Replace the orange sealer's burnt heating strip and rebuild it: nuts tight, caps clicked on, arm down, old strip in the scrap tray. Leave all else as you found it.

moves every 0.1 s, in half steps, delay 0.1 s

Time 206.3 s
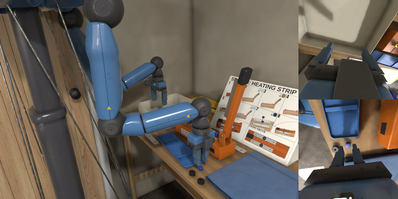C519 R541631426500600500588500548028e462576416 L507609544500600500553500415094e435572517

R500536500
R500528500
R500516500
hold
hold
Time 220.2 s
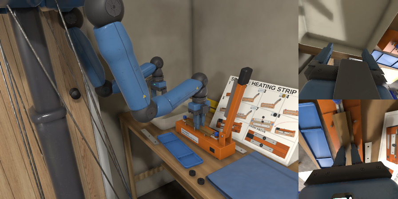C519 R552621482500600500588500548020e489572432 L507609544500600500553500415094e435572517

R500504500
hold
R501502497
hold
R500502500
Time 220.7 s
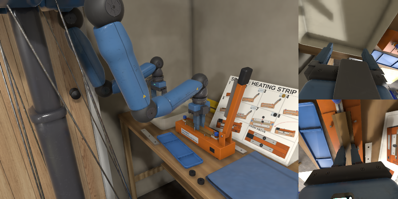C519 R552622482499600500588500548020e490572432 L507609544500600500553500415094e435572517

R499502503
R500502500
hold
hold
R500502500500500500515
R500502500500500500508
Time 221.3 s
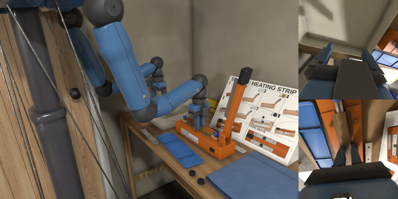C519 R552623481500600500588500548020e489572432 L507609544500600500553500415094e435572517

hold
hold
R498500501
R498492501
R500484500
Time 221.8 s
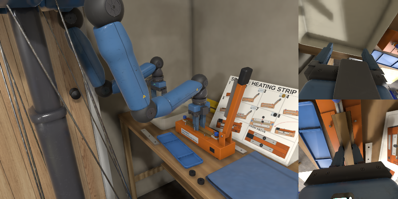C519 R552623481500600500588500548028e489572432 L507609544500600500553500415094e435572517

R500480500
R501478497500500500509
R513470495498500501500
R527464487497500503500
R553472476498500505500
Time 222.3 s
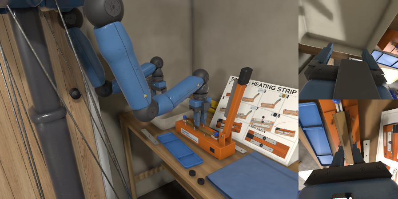C519 R554616481499600499588501548028e491572433 L507609544500600500553500415094e435572517

R574486465497500508500
R588492457495502509500
R594498455495502509500
R584510461495500509500
R567526468494500507500
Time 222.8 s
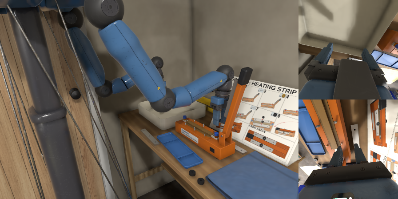C519 R575613470491600496588510547037e507565437 L507609544500600500553500415094e435572517

R542552481495500504500
R518572491497500503500
R505564496497500503500
R502544499
R498522501
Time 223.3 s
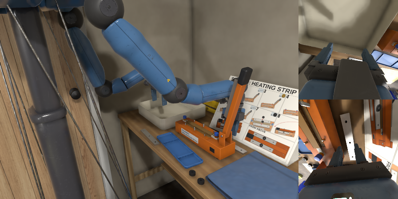C519 R583628466486599492587516547037e519558439 L507609544500600500553500415094e435572517

hold
hold
hold
R500500500
hold
R500502500
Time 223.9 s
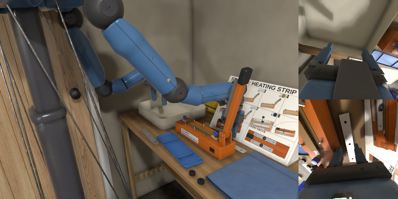C519 R583630467486599492587516547037e519558439 L507609544500600500553500415094e435572517

R500510500
R500518500
R500528500
R500536500
R500530500
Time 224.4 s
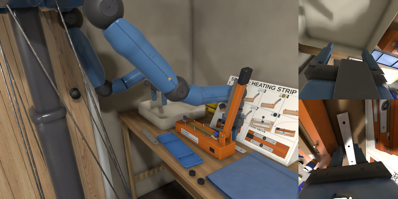C519 R583635467486599492587516547037e521557440 L507609544500600500553500415094e435572517

R500516500
hold
R500502500
hold
R500502500501498502493
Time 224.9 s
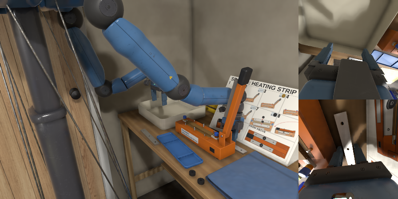C519 R583638467487599492587516547037e522555440 L507609544500600500553500415094e435572517

hold
R500502500500500500500
hold
hold
R500500500500500500493
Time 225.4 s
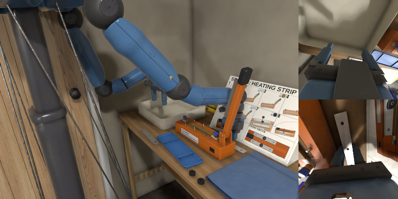C519 R583638467486599492587516547030e522555440 L507609544500600500553500415094e435572517

hold
hold
hold
R498500501500500500493
R498500501500500500504
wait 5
R500494500
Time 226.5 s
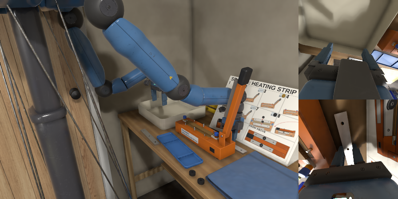C519 R583638467486599492587515547028e522555440 L507609544500600500553500415094e435572517

R500488500
R500482500
R500476500
R500462500
R499448498
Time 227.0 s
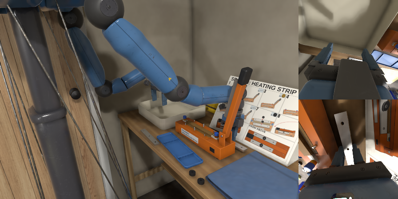C519 R583634467486599493587515547028e521556440 L507609544500600500553500415094e435572517

R499440498
R500438500
R494440502
R486446508
R470462521
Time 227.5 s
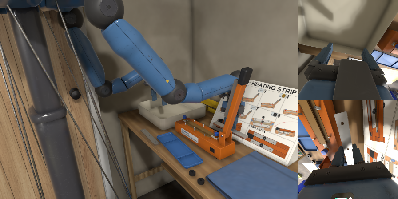C519 R583618467487599493587515547028e518559438 L507609544500600500553500415094e435572517

R454476536
R438490545
R430496550
R428498551
R435498548
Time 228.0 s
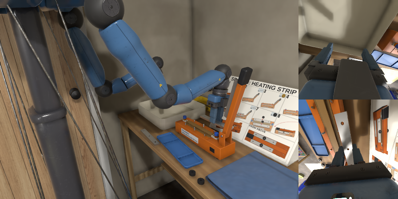C519 R568613478487599492587515547028e509563440 L507609544500600500553500415094e435572517

R452498535
R470500521
R487500510
hold
R500498500
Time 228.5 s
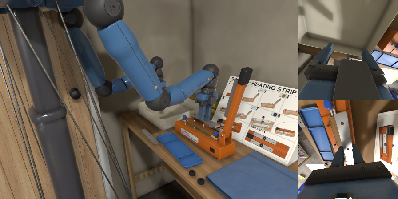C519 R558613485486599492587516547028e503566442 L507609544500600500553500415094e435572517

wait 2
R498504501
R500510500
R500516500
R500520500
R500520500
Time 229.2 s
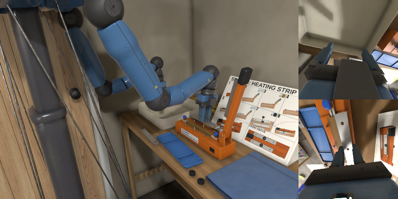C519 R558615485486599492587516547028e503566442 L507609544500600500553500415094e435572517

R499516498
R499516498
R500516500
R500512500
R500506500
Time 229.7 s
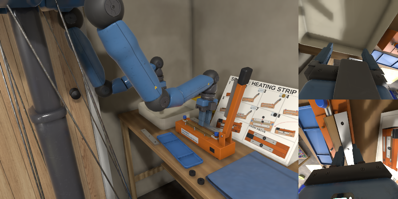C519 R558621485486599492587516547028e503566442 L507609544500600500553500415094e435572517

R500502500
hold
hold
R500500500500500500514
R500500500500500500506
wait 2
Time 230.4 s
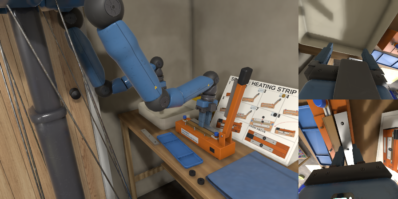C519 R559621485486599492587516547033e503566442 L507609544500600500553500415094e435572517

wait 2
R498496501
R498488501
R500482500
R500480500
R496476500501500497503
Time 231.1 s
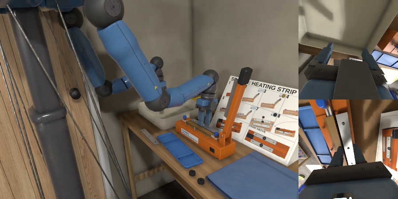C519 R558619485486599492587516547034e502566442 L507609544500600500553500415094e435572517

R485468500503502492500
R467472503509504481500
R442482506515506468500
R422490506519508462500
R411496504518508465500
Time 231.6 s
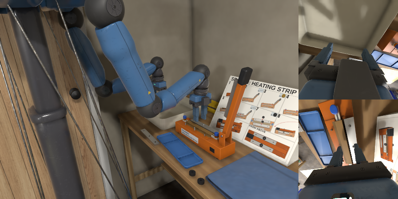C519 R551613486501600499589500545037e491571435 L507609544500600500553500415094e435572517

R406498504515506472500
R404500503510504483500
R402500503508502488500
R402500503505502491500
R404504503503502492500
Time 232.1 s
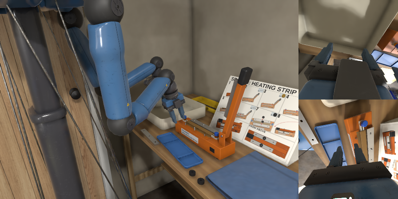C519 R526612487524596511588473539037e469576416 L507609544500600500553500415094e435572517

R407508506504500494500
R413522514
R424542525497498510500
R433558532492498518500
R440564538491496519500
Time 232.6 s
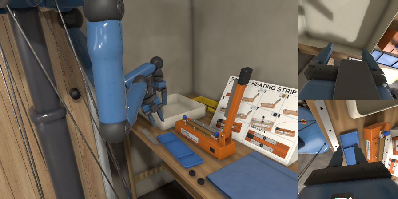C519 R501617490527596513587470539037e467575406 L507609543500600500553500415094e435572517

R451556533492496516500
R466540523495498513500
R481522512497498508500
R492508506
hold
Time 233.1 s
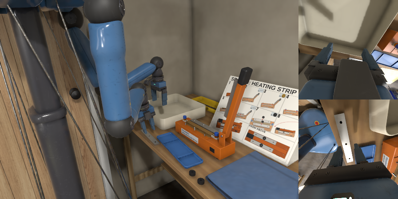C519 R490630497515599506589484542037e469576414 L507609544500600500553500415094e435572517

hold
hold
R500510500
R499520498
R499530498
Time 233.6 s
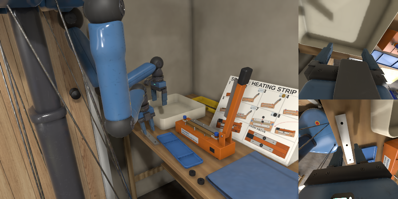C519 R490631497514599506589485542037e469576414 L507609544500600500553500415094e435572517

R500536500
R500528500
R500514500
R500506500
hold
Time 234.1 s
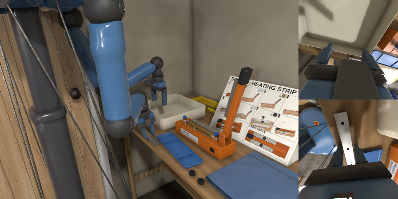C519 R490638497514599506589485542037e469576414 L507609544500600500553500415094e435572517

R500502500500500500493
hold
hold
hold
R500500500502500499493
R500500500
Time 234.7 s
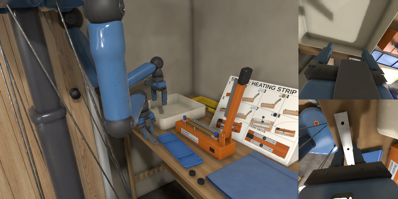C519 R490638497514599506589485542028e469576414 L507609544500600500553500415094e435572517

R500500500500500500493
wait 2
R500494500500500500504
R500488500
R500482500
R502478499
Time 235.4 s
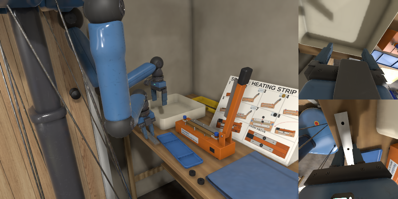C519 R490637497514599507589485542028e469576414 L507609544500600500553500415094e435572517

R505464496
R510450487
R519442477500498500500
R529438466500496500500
R536438461500494500500
